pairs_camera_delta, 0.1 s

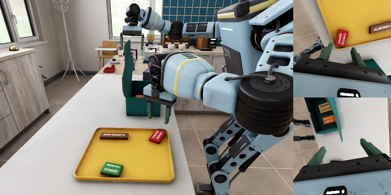R -89 -302 1008, -4 99 12, -100 -4 2, 110. L 45 77 635, -2 90 43, -88 -22 42, 58. Base. Camera 430, 1 -91 -42

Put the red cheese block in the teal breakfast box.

R: position x=+0 y=+0 z=+0 | L: position x=+2 y=+3 z=-2 rotation rx=+0.0 ry=-0.8 rz=-0.4 | base forward=+0 left=+0 turn_left=+0.0
